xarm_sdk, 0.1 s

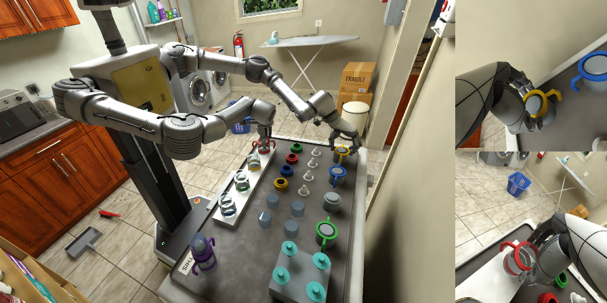R 512 230 96, 1 0 -100, -35 94 0, 58, tips 12 13 134, 25 88 135, 6 87 135, -11 81 131. L 835 304 64, 0 0 -100, -100 -3 0, 53, tips 13 -17 134, 25 -86 135, 6 -86 135, -11 -82 131. Base. Camera 841 -505 658, -48 64 -60, 85 49 -16
right.set_servo_cartesian([512.0, 229.7, 95.6, -179.9, 0.7, -159.7])
right.set_gripper_position(475)
right.move_thumb(12.4, 13.1, 133.9)
right.move_index(25.2, 88.0, 135.2)
right.move_middle(6.3, 86.5, 135.3)
right.move_ring(-11.1, 80.9, 131.3)
left.set_servo_cartesian([834.6, 303.6, 64.0, -180.0, 0.0, -88.3])
left.set_gripper_position(431)
left.move_thumb(13.2, -17.4, 133.7)
left.move_index(25.1, -86.3, 135.2)
left.move_middle(6.3, -85.9, 134.9)
left.move_ring(-11.1, -82.1, 131.3)
base.move(0.0, 0.0, 0.0)

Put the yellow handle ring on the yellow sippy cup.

right.set_servo_cartesian([512.2, 229.7, 95.8, -179.9, 0.7, -159.7])
right.set_gripper_position(601)
right.move_thumb(11.4, 5.1, 133.9)
right.move_index(25.2, 97.0, 135.2)
right.move_middle(6.3, 96.6, 135.3)
right.move_ring(-11.1, 97.0, 131.3)
left.set_servo_cartesian([834.7, 303.5, 64.3, -179.9, 0.0, -88.3])
left.set_gripper_position(311)
left.move_thumb(13.1, -28.2, 133.0)
left.move_index(23.9, -78.8, 134.5)
left.move_middle(6.3, -81.6, 134.3)
left.move_ring(-11.1, -79.6, 131.3)
base.move(0.0, 0.1, 0.0)
